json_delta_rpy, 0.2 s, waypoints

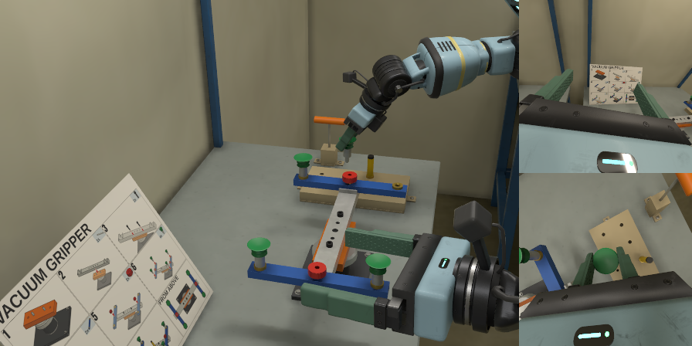R 617 -450 169, 49 -13 -86, -24 -97 0, 40. L 472 370 435, 98 -16 -8, -16 -98 -9, 110. Base. Camera 373 870 825, 29 -83 -48, -95 -31 -5

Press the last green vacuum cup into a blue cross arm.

{"right": {"position": {"x": -75.3, "y": 70.2, "z": 30.0}, "rotation": {"roll": 0.1, "pitch": -0.2, "yaw": -0.5}, "grip": 0.01}, "left": {"position": {"x": -0.3, "y": 0.0, "z": 0.4}}, "base": {"forward": -0.3, "left": 0.6, "turn_left": 0.0}}
